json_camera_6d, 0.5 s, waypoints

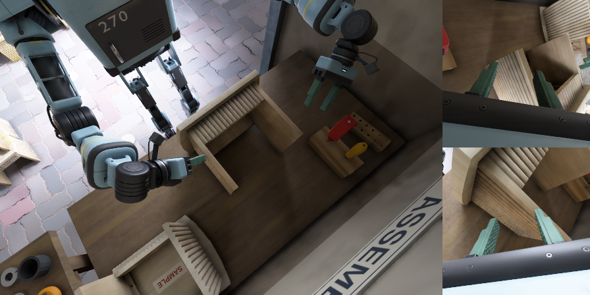R -83 35 655, 53 -19 83, 83 -10 -55, 58. L 283 -128 657, -33 84 44, -89 -12 -44, 58. Base. Camera 880, -6 -33 -94
{"right": {"position": [-0.083, 0.035, 0.655], "rotation": [-0.187, -0.977, -0.103, 0.828, -0.100, -0.552], "gripper": 0.058}, "left": {"position": [0.283, -0.128, 0.657], "rotation": [0.320, 0.533, -0.783, -0.889, -0.116, -0.442], "gripper": 0.058}, "base": [0.000, 0.000, 0.000]}

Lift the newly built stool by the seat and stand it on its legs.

{"right": {"position": [-0.139, 0.039, 0.692], "rotation": [-0.056, -0.873, -0.485, 0.780, 0.265, -0.568], "gripper": 0.058}, "left": {"position": [0.281, -0.169, 0.710], "rotation": [0.202, 0.267, -0.942, -0.832, -0.460, -0.309], "gripper": 0.058}, "base": [0.000, 0.000, 0.000]}
